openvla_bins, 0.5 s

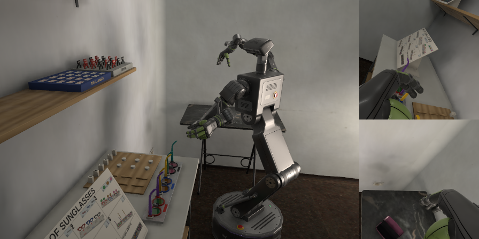R 348 -438 2178, -1 94 34, -65 -27 71, 96, tips 15 -12 123, 21 106 124, 4 106 125, -13 107 122, -28 104 102. L 50 56 1357, -95 26 19, 8 -39 92, 60, tips 15 -9 124, 24 -84 126, 6 -84 126, -10 -41 66, -21 -39 59. Base. Camera 782, 1 -94 -34

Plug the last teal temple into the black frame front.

done
